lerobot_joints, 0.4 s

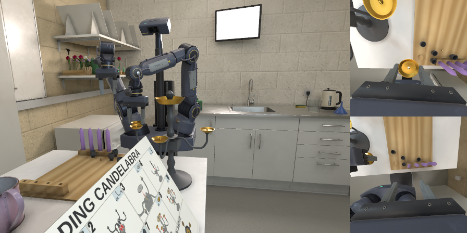R joints -37 -11 -7 104 -21 92 30, 302 -197 1243, 12 1 -99, 0 -100 -1, 60. L joints -37 30 4 93 -18 72 44, 394 -17 1114, 1 0 -100, -8 -100 0, 53. Torso joints 573. Base. Camera 1299 324 1330, -97 -16 -20, -17 99 -1
{"right_j1.pos": -37.4, "right_j2.pos": -11.5, "right_j3.pos": -6.6, "right_j4.pos": 103.5, "right_j5.pos": -21.5, "right_j6.pos": 92.0, "right_j7.pos": 29.8, "right_grip.pos": 54, "left_j1.pos": -36.8, "left_j2.pos": 29.8, "left_j3.pos": 4.3, "left_j4.pos": 92.6, "left_j5.pos": -18.4, "left_j6.pos": 71.5, "left_j7.pos": 44.3, "left_grip.pos": 48, "t1.pos": 572.6, "forward.pos": 0.0, "left.pos": 0.0, "turn_left.pos": 0.0}

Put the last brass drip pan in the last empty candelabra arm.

{"right_j1.pos": -37.4, "right_j2.pos": -11.4, "right_j3.pos": -6.6, "right_j4.pos": 103.5, "right_j5.pos": -21.5, "right_j6.pos": 91.9, "right_j7.pos": 29.8, "right_grip.pos": 54, "left_j1.pos": -36.9, "left_j2.pos": 16.4, "left_j3.pos": -0.3, "left_j4.pos": 97.5, "left_j5.pos": -16.5, "left_j6.pos": 78.7, "left_j7.pos": 59.0, "left_grip.pos": 39, "t1.pos": 572.6, "forward.pos": 0.1, "left.pos": 0.0, "turn_left.pos": 0.0}
